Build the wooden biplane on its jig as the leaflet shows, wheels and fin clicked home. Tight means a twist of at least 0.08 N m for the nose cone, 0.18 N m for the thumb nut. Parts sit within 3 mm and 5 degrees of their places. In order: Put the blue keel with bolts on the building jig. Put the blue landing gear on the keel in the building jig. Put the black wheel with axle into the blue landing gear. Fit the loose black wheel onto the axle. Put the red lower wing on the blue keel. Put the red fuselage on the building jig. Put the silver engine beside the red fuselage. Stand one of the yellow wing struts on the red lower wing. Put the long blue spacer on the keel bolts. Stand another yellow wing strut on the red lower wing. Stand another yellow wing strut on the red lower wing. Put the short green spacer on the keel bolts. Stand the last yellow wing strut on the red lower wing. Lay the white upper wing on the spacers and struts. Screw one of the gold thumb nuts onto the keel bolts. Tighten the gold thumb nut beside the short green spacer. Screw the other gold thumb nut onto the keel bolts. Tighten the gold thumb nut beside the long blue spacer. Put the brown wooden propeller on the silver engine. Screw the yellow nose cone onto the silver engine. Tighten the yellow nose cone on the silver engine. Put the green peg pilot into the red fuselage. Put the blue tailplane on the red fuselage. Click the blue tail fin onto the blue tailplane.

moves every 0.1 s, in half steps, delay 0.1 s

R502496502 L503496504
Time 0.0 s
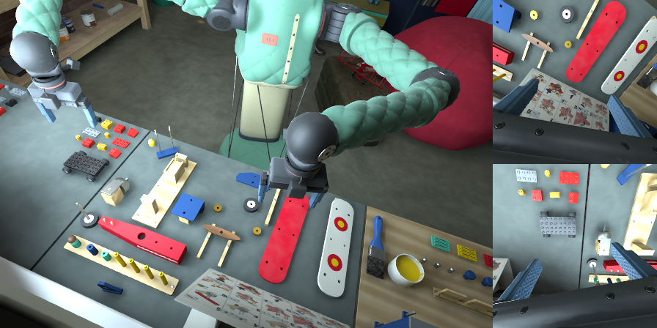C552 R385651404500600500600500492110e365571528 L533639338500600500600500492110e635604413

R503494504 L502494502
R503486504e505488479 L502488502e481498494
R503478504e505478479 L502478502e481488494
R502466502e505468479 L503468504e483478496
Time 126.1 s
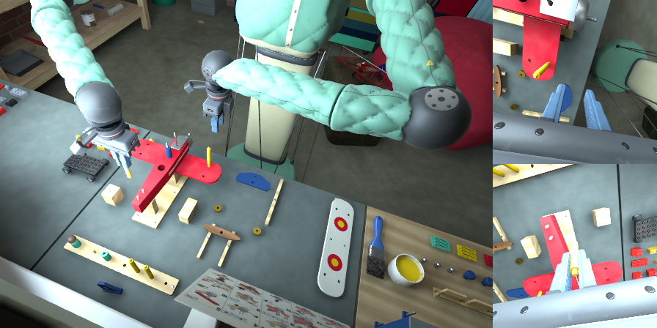C552 R427659377500600499406500535011e362591486 L488660416500600501535499594031e594578354

R500502616 L463496396
R501508617 L463498396e493488499
R500516616 L463496396498500501500
R500528611 L463496396
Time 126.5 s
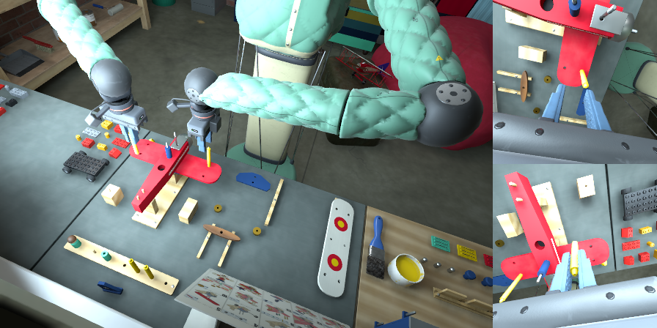C552 R426660401500600500406500535011e356589505 L479660395500600501535499594031e595575353

R500538596 L463498396
R501540574 L464498398
R502530549 L463498396
R502514525 L463498394
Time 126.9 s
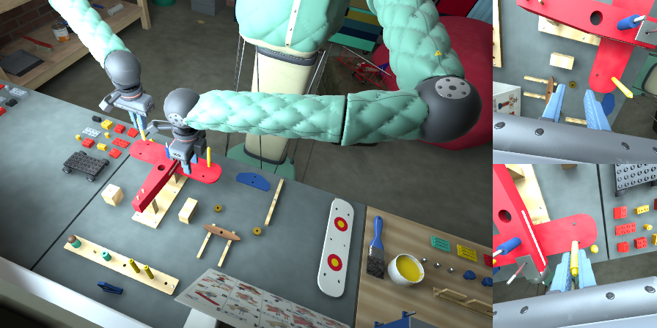C552 R426667420500600500406500535011e354588520 L471660373500600501535499594031e593574353

L463500396e458500503
L463502396
L462510399
L465522400
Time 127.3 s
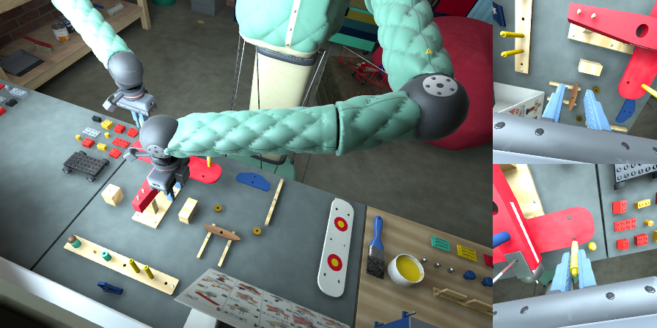C552 R426669423500600500406500535011e354588523 L463661351500600501535499594031e586573353

L465536404
L469548409
L470556415
L473566418
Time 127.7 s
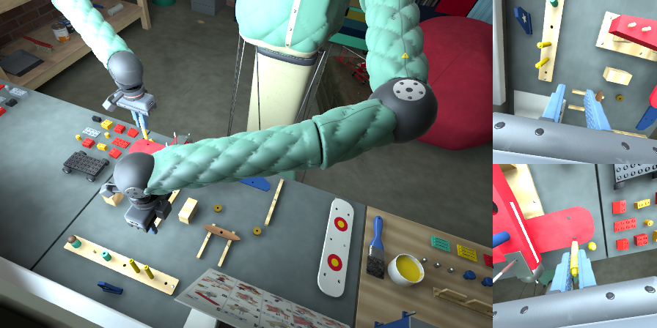C552 R426669423500600500406500535011e354588523 L455667331500600501535499594031e576578355

R503496501500498500500 L476560430
L482554443
L488532462
L495514485
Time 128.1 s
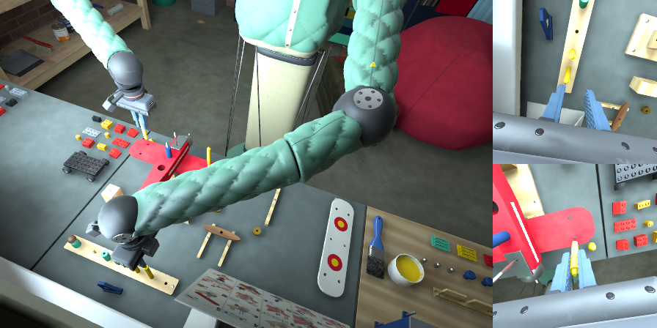C552 R426669423500600500406500534011e354587523 L450679317500600501534499594031e563586360

hold
hold
hold
R503514501 L500518504
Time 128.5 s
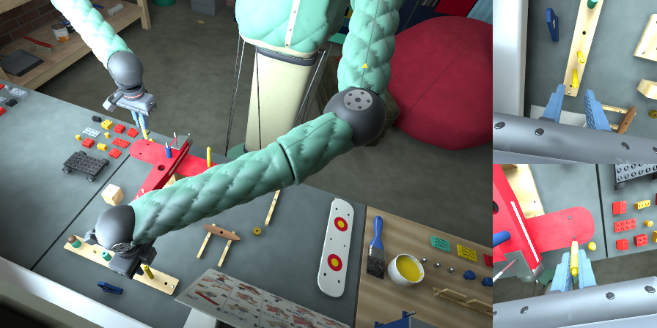C552 R426669423500600500406500534011e354587523 L449682314500600501535499594031e561588361

R503528501 L500542504
R503532501 L500558504
R504522498e504508483 L503554501
R504514500 L503544503
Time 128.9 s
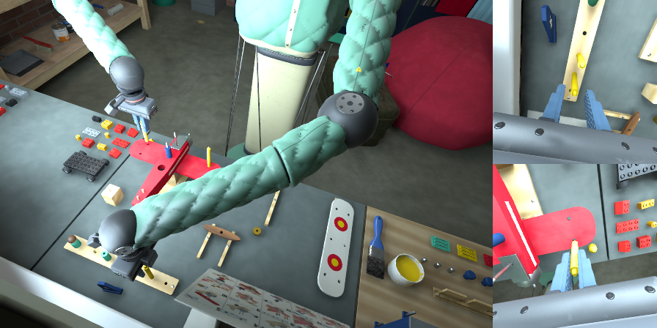C552 R426673423500600500406500534011e354589523 L448688314500600501535500594031e559592363

R504508500 L503528503498500501500
R503504503 L503512503
hold
R501498502 L503496501
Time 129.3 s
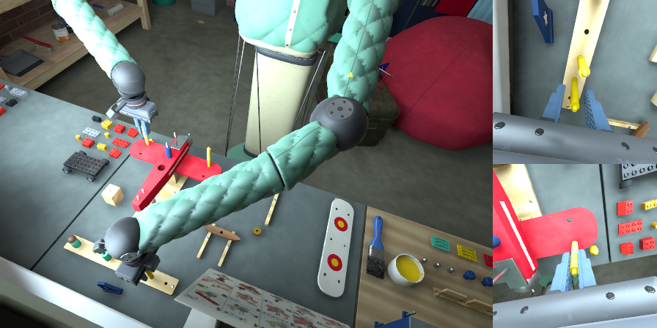C552 R426677423500600500406500534011e354590522 L448697314500600500535500594031e557596365

R502498499
hold
R504498500
R503498503
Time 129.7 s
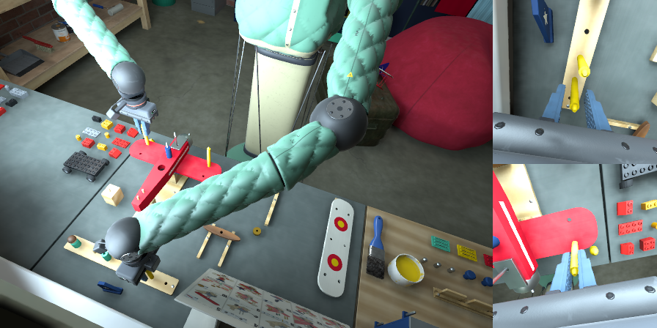C552 R426677423500600500406500534011e354590521 L448697314500600500535500594031e557596365

hold
hold
R501498502
hold
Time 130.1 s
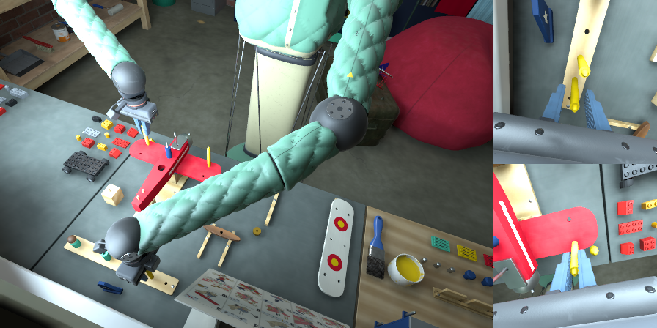C552 R426677423500600500406500534011e354590522 L448697314500600500535500594031e557596365

R503498501
hold
hold
R503496501
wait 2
R503500501
R503502501
R503502501
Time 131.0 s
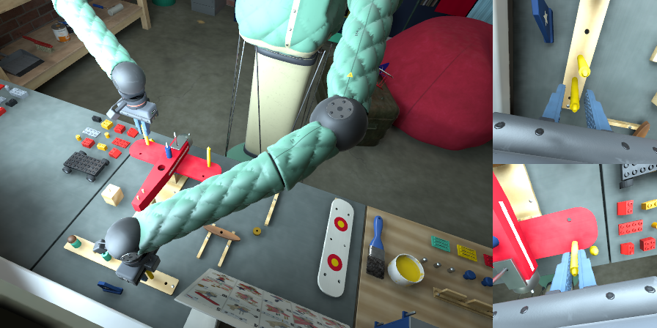C552 R426677423500600500406500534011e354590522 L448697314500600500535500594031e557596365

hold
hold
hold
R503498501500502500525 L503496503500500500469
hold
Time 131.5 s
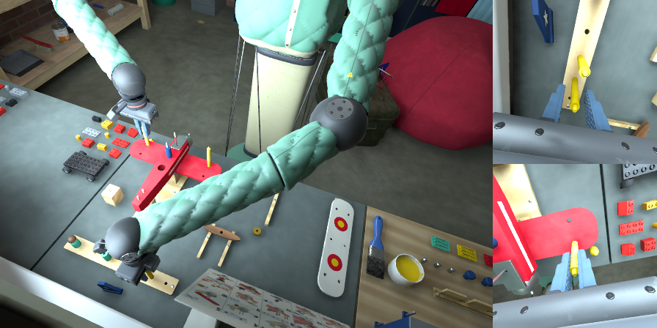C552 R426678423500600500406500534011e354590521 L448697314500600500535500594031e557596365

L503496501
hold
R503496503
hold
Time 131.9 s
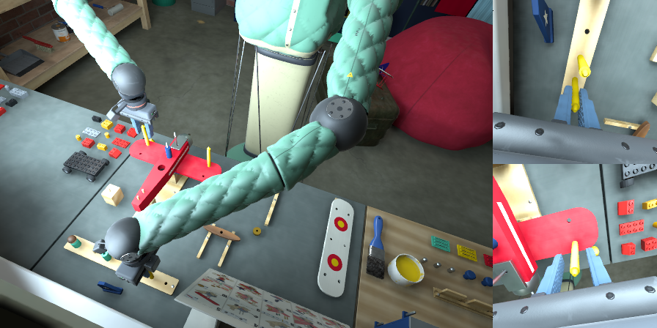C552 R426678423500600500406500535036e355590521 L448697314500600500535500594011e557596365

L503480503
L502452506
R503480501 L511436526
R503448501 L526442559
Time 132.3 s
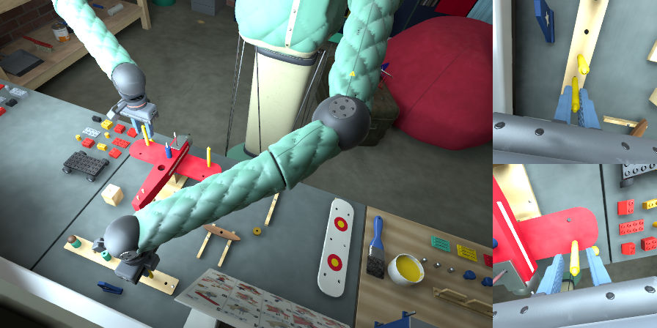C552 R426678423500600500406500535036e354590522 L448693314500600500535500594011e558594363

R502420488 L538458586
R502406469 L541468600
R498412444 L540474602
R492420423 L540476602
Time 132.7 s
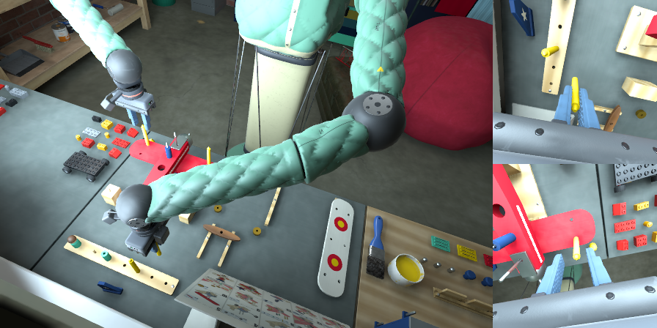C552 R426665420500600500406500535036e354586521 L454684329499600499535501594011e572587358

R490434406 L540476602
R488446398e513498409 L540476602e534486494
R489464396 L542476602
R489476389 L542472606
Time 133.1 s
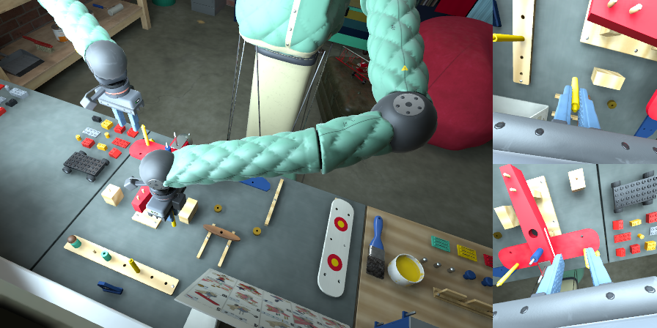C552 R424651402500600500406500535036e355585508 L462680349499600499535501594011e583584355

R492496392 L543474603
R491512390 L541474604
R490532393 L541474604
R491550404 L539476601
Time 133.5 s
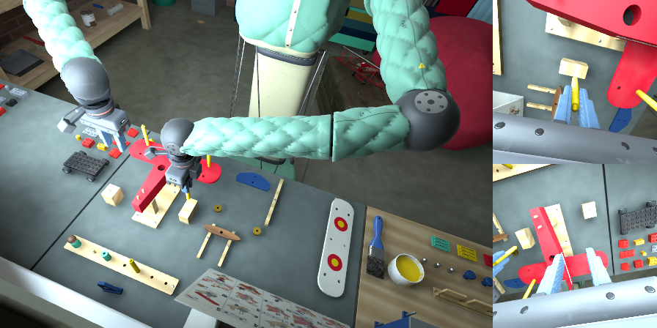C552 R421650379501600501406500535036e360587489 L470674370499600499535501594011e591581354

R491566410e543532418 L536478593
R492574416 L530480579
R491578419 L521484554
R492582421
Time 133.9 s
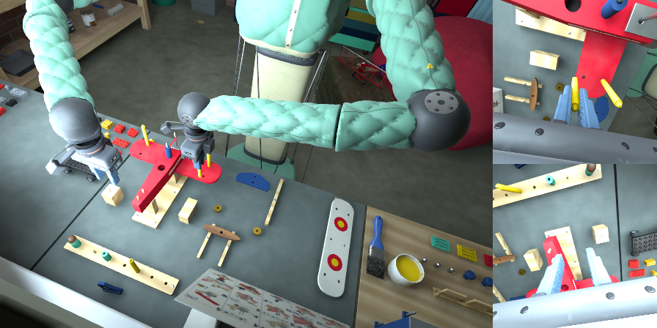C552 R419660362501600501406500535036e367593475 L476671386499600500535501594011e594580354

R492582421 L505496507
R492582423
R492580423
R493580420
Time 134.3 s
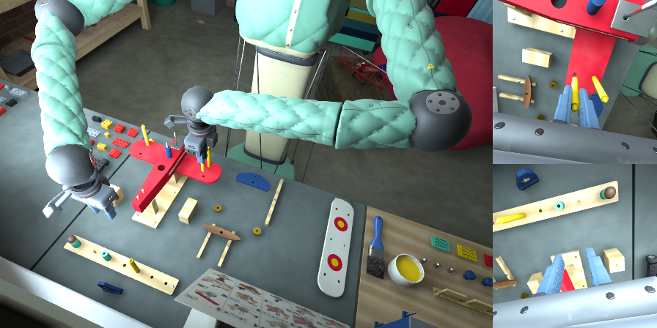C552 R417679344501600501406500535036e377600462 L478670391500600500535500594011e594580354

R494570431
R496558445
R496540465
R499518483
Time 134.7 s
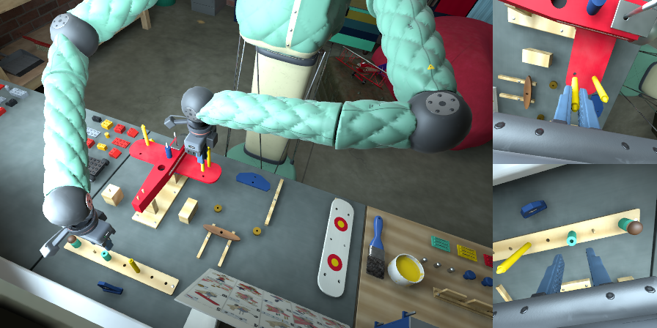C552 R415694329501600501406500535036e389607449 L478670391500600500535500594011e594580354

hold
hold
hold
hold
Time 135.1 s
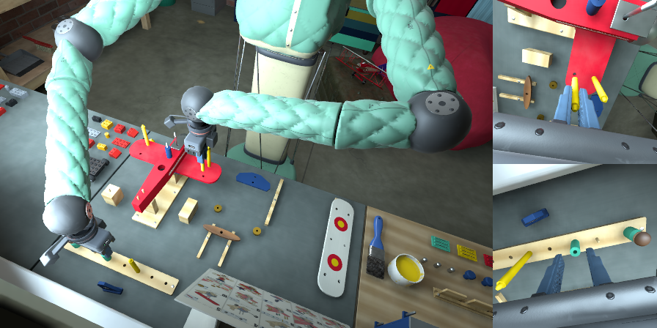C552 R414697326500600500406500535036e391608448 L478669391500600500535500594011e594580354

hold
L502498499
L502498499
hold
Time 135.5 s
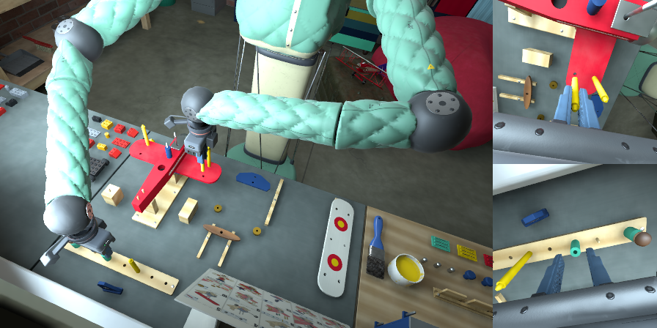C552 R415697326500600500406500535036e391608447 L478670391500600500535500594011e594580354

hold
R501524502e525512478 L503512503e494508502
R501548502 L503528503e493516503
R503554501 L503530501
R503538501 L503522501
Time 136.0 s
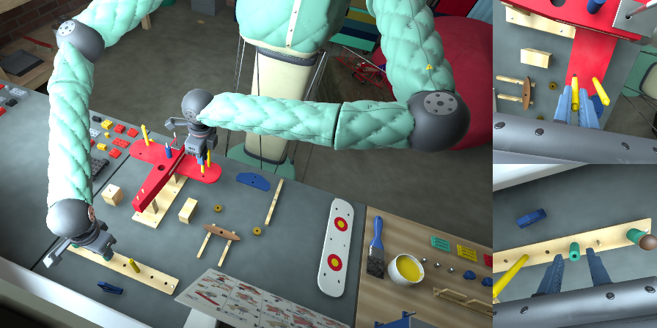C552 R414702326500600500406500535036e392610447 L478672391500600500535500594011e593581354

R503520503 L502514504
L502510504
hold
L501500502
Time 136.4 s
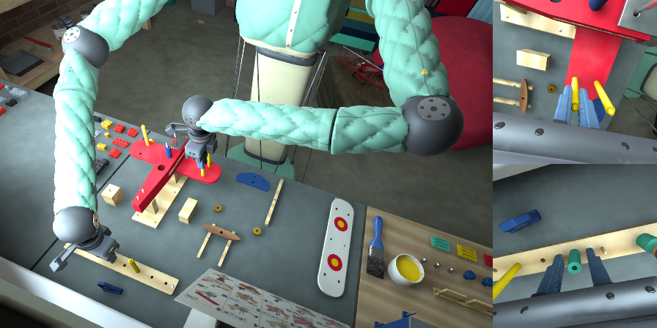C552 R414708326500600500406500535036e394612446 L478676391500600500535500594011e593583355

L502500499
hold
L504498500
hold
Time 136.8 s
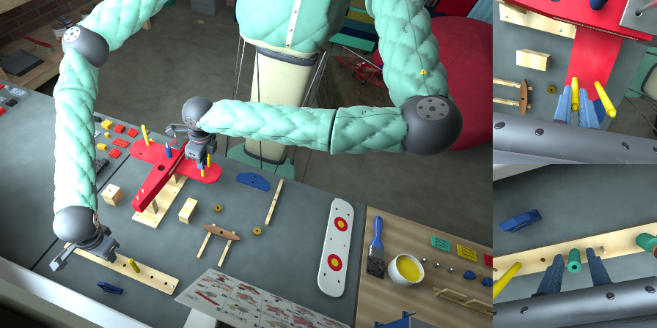C552 R414708326500600500406500535036e394612446 L478677391500600500535500594011e593584355

L503498503
L502498504
hold
L501496502
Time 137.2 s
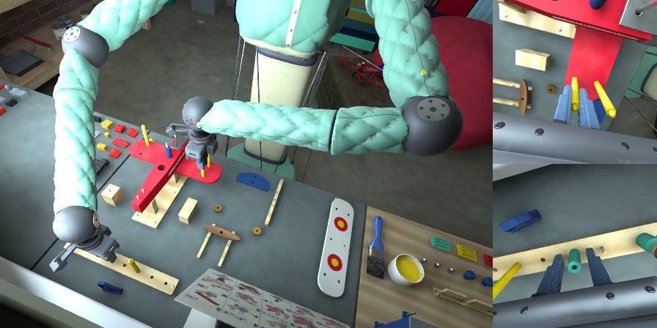C552 R414708326500600500406500535036e394612446 L478677391500600500535500594011e593584355

hold
L503498501
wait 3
L503500501
L503502501
L503502501
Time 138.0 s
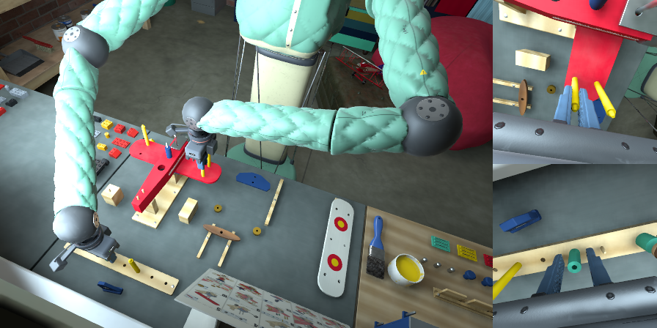C552 R414708326500600500406500535036e394612446 L478678391500600500535500594011e593584355

hold
hold
R503496501500500500464 L503498501500500500517
hold
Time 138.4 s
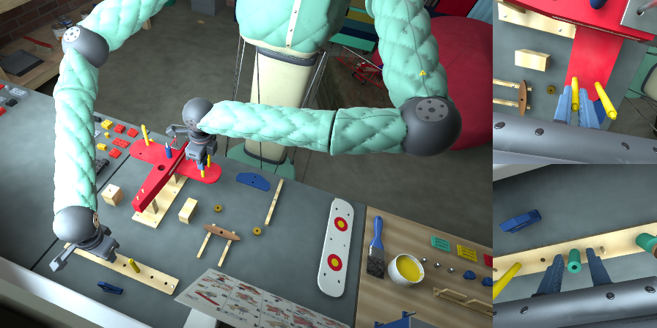C552 R414708326500600500406500535036e394612446 L478678391500600500535500594011e593584355

hold
hold
R503490503 L503492501
R503462503 L503466501
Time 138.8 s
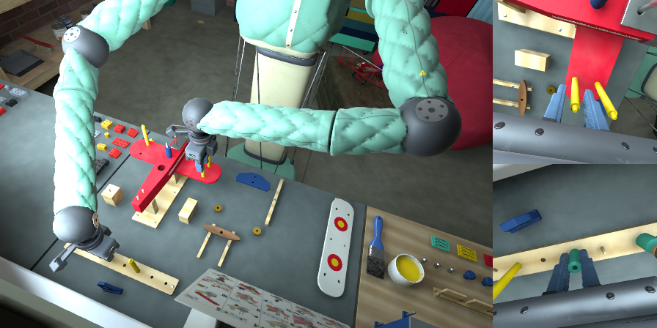C552 R414708326500600500406500535017e394612446 L478678391500600500535500594028e593584355

R504432509 L504436500
R516414532 L515416489
R527414558 L531420476
R536414572e455472537 L551444452e563464494
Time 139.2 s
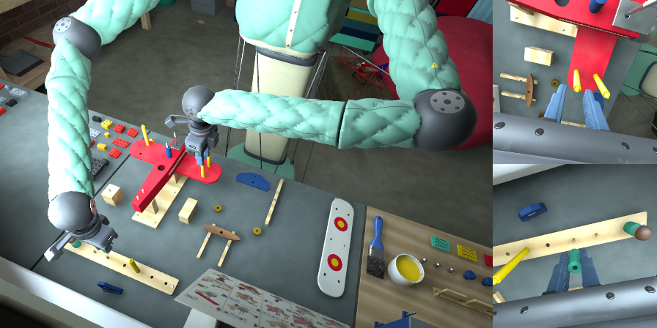C552 R415697329500600500406500535017e389608450 L479668390500600500535500594028e595579354

R538414577 L568484436e576482500
R538418577 L571528432e574508505
R537420575 L563556440e558524508
R537420575 L551560452e541530508
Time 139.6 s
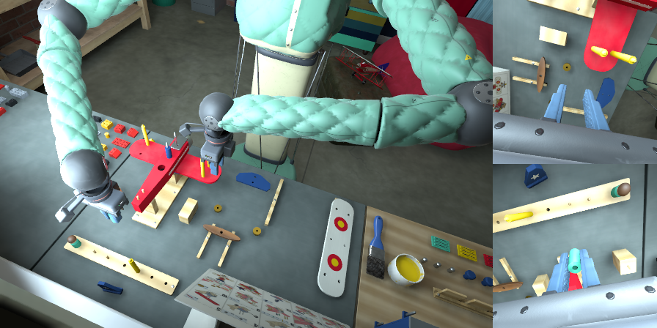C552 R423678346500600499406500535017e378601461 L492665377500600500535500594028e610574353

R536420578 L537544464e525522507
R538420582 L522526481
R540426587
R544438590
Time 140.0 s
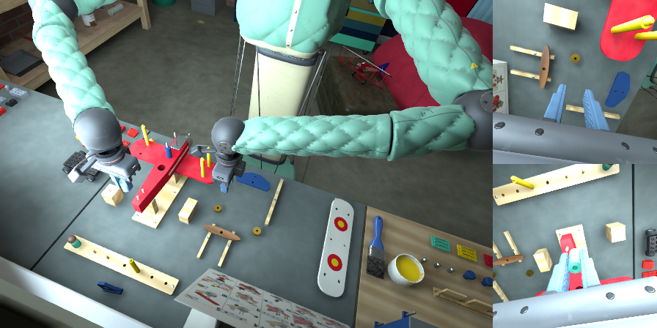C552 R430664359500600499406500535017e369595471 L499674370500600500535500594028e617577355

R545450594
R548466599
R549480603
R553492606
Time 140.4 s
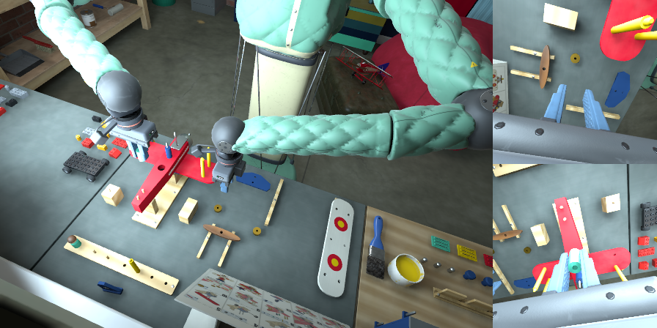C552 R439653381500600499406500535017e364592481 L499674370500600500535500594028e617577355

R553498608e487502536
R551504607
R549510603
R542522586
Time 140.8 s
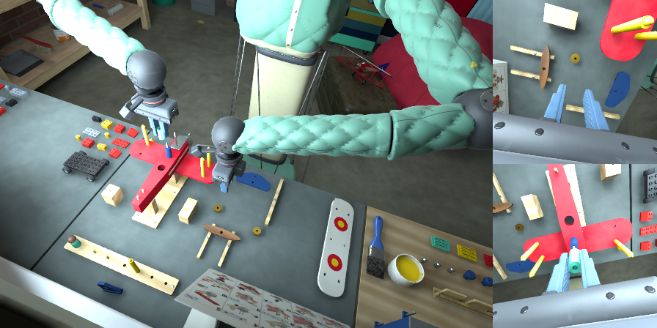C552 R449654402500600500406500535017e361592490 L499674370500600500535500594028e617577355

R532526563
R517518534
R507506512
hold
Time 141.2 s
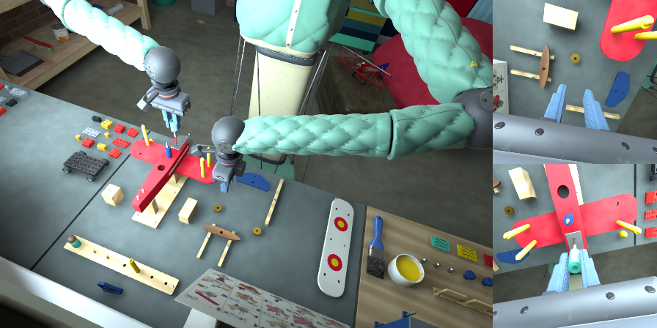C552 R454658413500600500406500535017e360595496 L499674370500600500535500594028e617578355

hold
hold
hold
L503496503
hold
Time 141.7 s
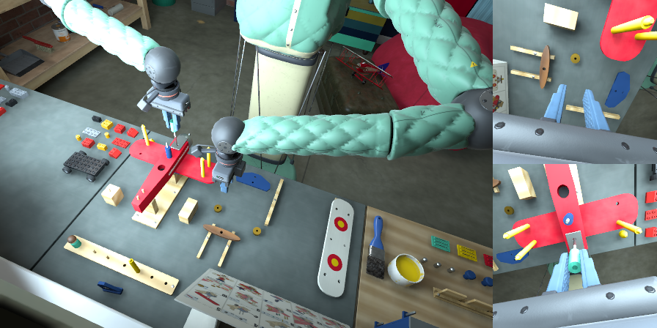C552 R454658413500600500406500535017e360595496 L498674370500600500535500594028e617578355

hold
hold
R503502501
R504508500
R504510500
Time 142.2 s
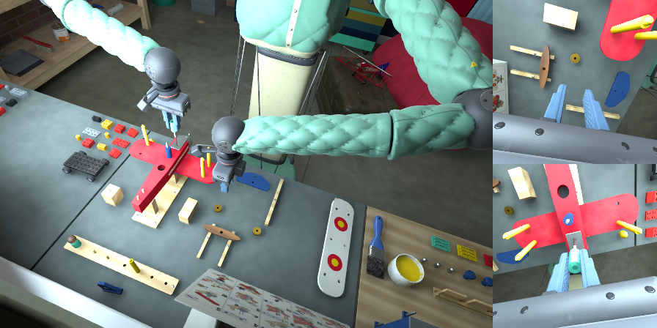C552 R454658413500600500406500535017e360595496 L499674370500600500535500594028e617577355

R503508501
R501508502
R503506503
R503504503
